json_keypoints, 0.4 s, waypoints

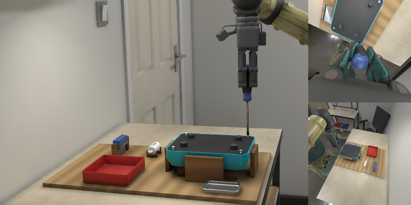R 496 -28 1108, 0 0 -100, 11 -99 0, 31. Base. Camera 395 1362 1339, 25 -95 -20, -97 -25 -4
{"arm": {"points": [496.2, -28.4, 1227.6, 493.2, -2.8, 1107.7, 498.7, -53.2, 1107.5]}, "base": [0.0, 0.0, 0.000]}

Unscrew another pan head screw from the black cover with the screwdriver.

{"arm": {"points": [497.1, -28.5, 1225.5, 481.1, -13.0, 1105.7, 510.9, -43.2, 1105.3]}, "base": [-0.1, 0.1, 0.000]}
